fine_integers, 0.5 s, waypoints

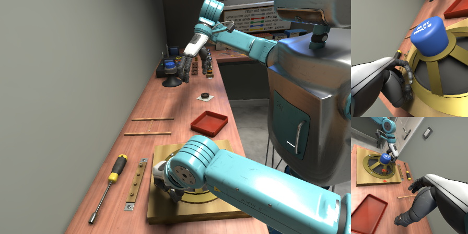R 459 -136 1063, 0 0 -100, 83 56 0, 81, tips 15 -1 124, 21 94 126, 4 95 126. L 595 207 876, 0 0 -100, -65 76 0, 0, tips 9 -36 106, 27 -56 108, 7 -44 76. Base. Camera 575 529 1310, -3 -85 -53, -99 10 -10
45877,-13595,106268,14742,27734,-23,8074,1461,-126,12424,2102,9419,12552,431,9478,12554,59542,20687,87615,10851,-29467,-42,0,856,-3647,10593,2657,-5567,10761,677,-4426,7578,0,0,0

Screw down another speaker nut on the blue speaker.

45859,-13602,106280,14741,27733,-20,8092,1473,-161,12434,2104,9458,12556,436,9558,12550,59449,20600,87589,10808,-29477,-48,547,1961,-3286,10589,1768,-6219,10830,674,-4432,7506,-3,0,-1
